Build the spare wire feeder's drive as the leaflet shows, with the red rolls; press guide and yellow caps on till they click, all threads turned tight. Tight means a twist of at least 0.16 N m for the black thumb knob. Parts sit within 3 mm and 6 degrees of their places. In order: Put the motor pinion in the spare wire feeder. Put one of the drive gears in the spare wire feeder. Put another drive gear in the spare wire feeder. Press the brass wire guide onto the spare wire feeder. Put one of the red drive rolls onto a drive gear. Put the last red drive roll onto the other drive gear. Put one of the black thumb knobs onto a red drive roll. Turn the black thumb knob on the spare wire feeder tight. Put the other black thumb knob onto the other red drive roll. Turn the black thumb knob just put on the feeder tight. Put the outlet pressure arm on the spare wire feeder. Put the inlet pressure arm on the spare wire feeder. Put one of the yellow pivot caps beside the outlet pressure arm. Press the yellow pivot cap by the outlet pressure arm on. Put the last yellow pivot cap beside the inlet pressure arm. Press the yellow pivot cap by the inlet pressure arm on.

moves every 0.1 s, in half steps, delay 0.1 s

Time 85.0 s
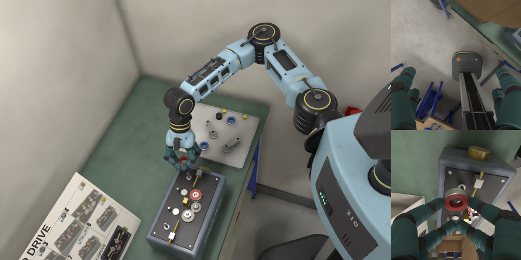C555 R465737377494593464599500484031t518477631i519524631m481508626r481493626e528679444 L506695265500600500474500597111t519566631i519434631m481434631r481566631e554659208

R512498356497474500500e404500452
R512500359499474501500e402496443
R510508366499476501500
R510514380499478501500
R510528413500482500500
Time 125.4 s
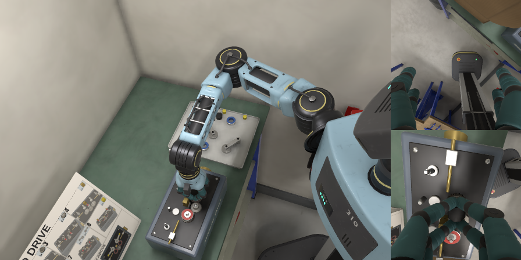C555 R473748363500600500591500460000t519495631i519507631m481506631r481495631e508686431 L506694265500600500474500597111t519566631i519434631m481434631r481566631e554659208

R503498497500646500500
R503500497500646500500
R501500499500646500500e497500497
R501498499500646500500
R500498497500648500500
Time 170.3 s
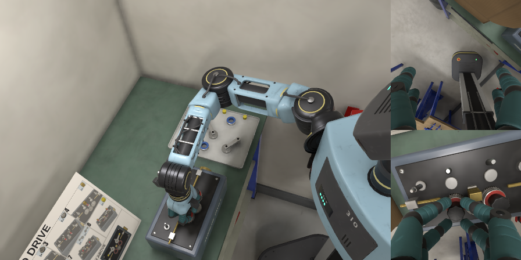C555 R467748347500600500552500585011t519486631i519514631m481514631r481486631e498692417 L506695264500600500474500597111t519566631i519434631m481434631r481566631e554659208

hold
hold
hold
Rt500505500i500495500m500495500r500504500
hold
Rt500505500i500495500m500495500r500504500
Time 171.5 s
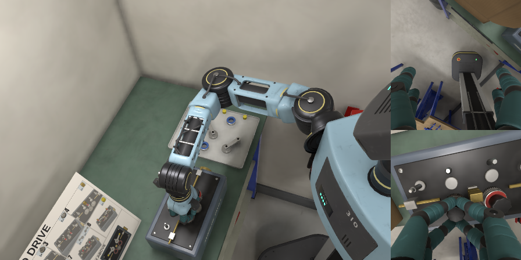C555 R467748347500600500553500585000t519494631i519507632m481507631r481493631e498692417 L506695264500600500474500597111t519566631i519434631m481434631r481566631e554659208

Rt500511495i500485492m500486493r500513493
R501498501500522500500i500485493
R501498501500564500500r500512494
R501498501500604500500
R500500500500630500500
R501500501500640500500e499504496
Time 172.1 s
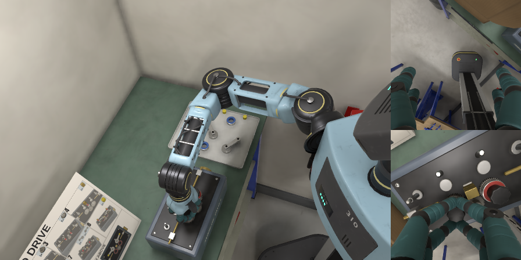C555 R467748347500600500583500555000t519495631i519506631m481506631r481494630e498693417 L506695264500600500474500597111t519566631i519434631m481434631r481566631e554659208

R501500501500644500500
R501498501499646501500
R501498501500646500500
R501500501500646500500
R503500500500644500500
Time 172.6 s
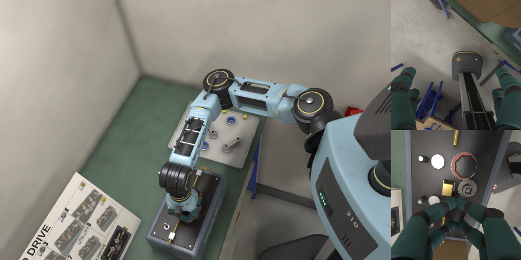C555 R467748347500600500593500462000t519495631i519506631m481506631r481494630e499694417 L506695264500600500474500597111t519566631i519434631m481434631r481566631e554659208

R501500501500644500500
R503500500500644500500e500506497
R500498500500646500500
R500498500499646501500
R501498501499646501500
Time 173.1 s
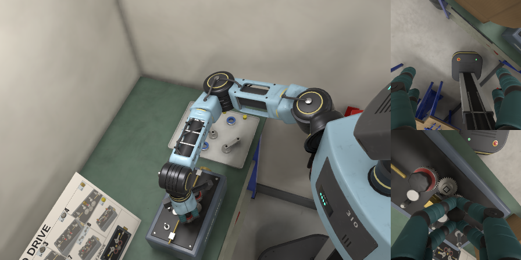C555 R467748347500600500520500402000t519495631i519506631m481506631r481494630e499696417 L506695264500600500474500597111t519566631i519434631m481434631r481566631e554659208

R501500501499644501500
R500500500497644500500
R500500500499644499500e500508497
R501500501499646499500
R501498501500646500500
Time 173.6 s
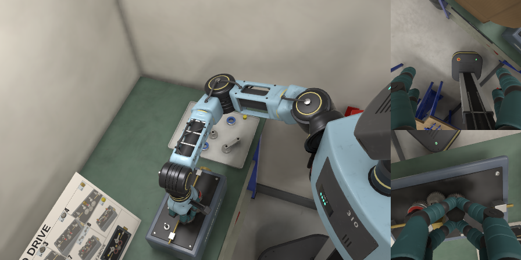C555 R467748347500600500430500428000t519495631i519506631m481506631r481494630e499698417 L506695264500600500474500597111t519566631i519434631m481434631r481566631e554659208

R501500501500646500500
R500500500500646500500
R501500501500646500500
R501498501500644500500e502510496
R501500501500644500500
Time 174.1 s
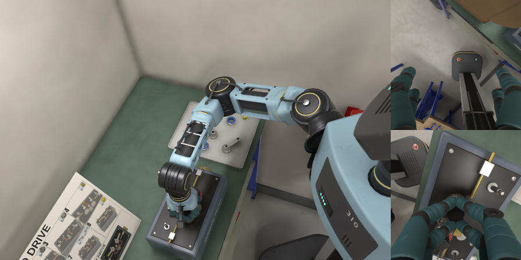C555 R467748347500600500402500518000t519495631i519506631m481506631r481494630e500701416 L506694264500600500474500597111t519566631i519434631m481434631r481566631e554659208

R501498501499644501500
R501500501500646500500
R503500500500646500500
R501500499500646500500
R501500499500646500500e502512493
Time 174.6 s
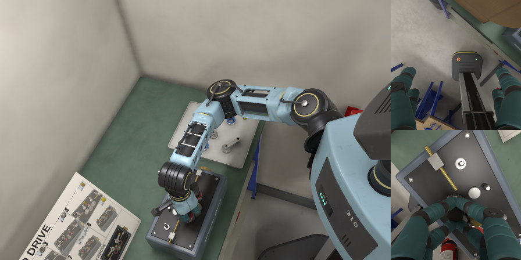C555 R467748347500600500460500592000t519495631i519506631m481506631r481494630e501704415 L506694264500600500474500597111t519566631i519434631m481434631r481566631e554659208

R501500499500622500500
R501500499500580500500
hold
hold
hold
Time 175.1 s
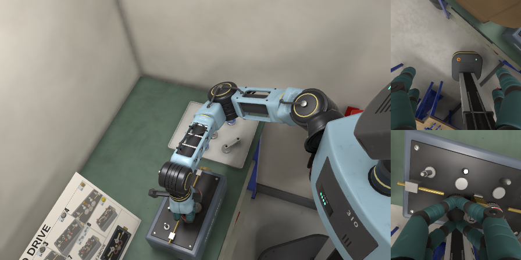C555 R467748347500600500514500599000t519495631i519506631m481506631r481494630e501705415 L506694264500600500474500597111t519566631i519434631m481434631r481566631e554659208

hold
hold
R500490500t499508496i500488494m500489495r500510495
R500482500501496501500t499501498i500496497m500496498r500502498
R500478500501484501500t500493500i500504499m500505500r500495500
R501476499500464500500t500491500i500507500m500508500r500492501
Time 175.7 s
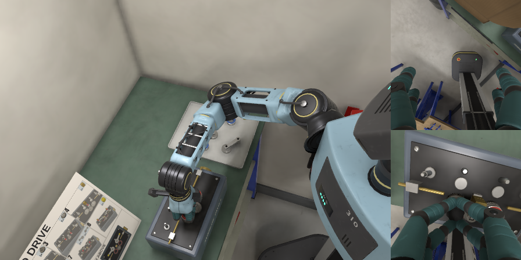C555 R467747347500600500513500599000t519494631i519507631m481506631r481493630e501705415 L506695264500600500474500597111t519566631i519434631m481434631r481566631e554659208

R503484500500428500500
R503492500500394500500
R503496500500370500500
R503498500500358500500i500501500
R503498500500354500500
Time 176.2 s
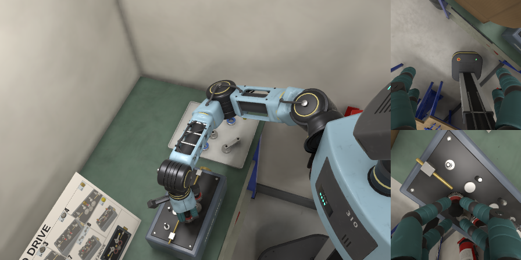C555 R467745347500600500457500590011t519486631i519513631m481514631r481486631e500703415 L506695264500600500474500597111t519566631i519434631m481434631r481566631e554659208

R501498501500352500500e496484504
R501500501500352500500
R501500501500352500500
R501500501500352500500
R503498500500352500500
